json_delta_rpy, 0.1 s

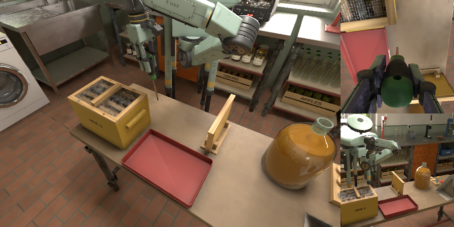R 495 -157 354, 7 12 -99, -84 54 1, 31. Base. Camera 1078 -5 686, -70 -9 -71, -12 99 -1

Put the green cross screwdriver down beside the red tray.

{"arm": {"position": {"x": 5.6, "y": 14.7, "z": -19.0}, "rotation": {"roll": 1.9, "pitch": -1.3, "yaw": 0.2}, "grip": 0.12}}
